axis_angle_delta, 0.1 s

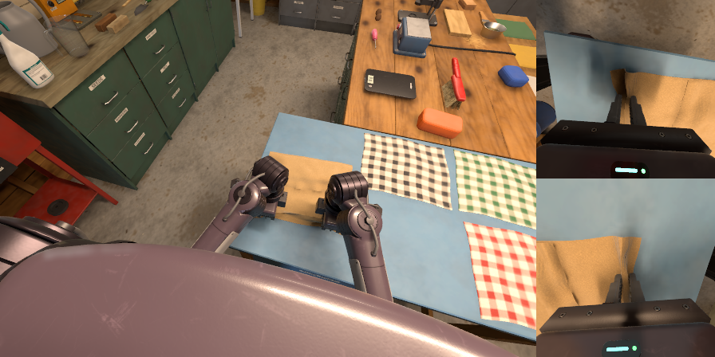R 381 -86 894, 0 0 -100, -100 -5 0, 13. L 370 84 894, 0 0 -100, 100 6 0, 14. Base. Camera 116 18 1518, 50 14 -86, 27 -96 0

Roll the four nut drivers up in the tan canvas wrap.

right position: 0.3 0.0 -0.4; rotation: -0.22 -0.59 -0.78 0.1; gripper: 1.0
left position: 0.3 0.0 -0.4; gripper: 1.1
base: 0.0 0.0 0.0
